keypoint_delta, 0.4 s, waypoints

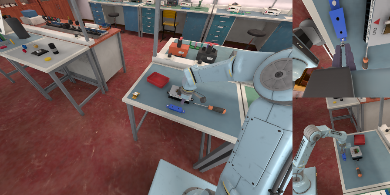R 215 512 423, 0 100 0, 43 0 90, 9. Camera 599, 0 75 67, 100 0 0

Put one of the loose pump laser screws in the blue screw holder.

R498538496502500503498500495
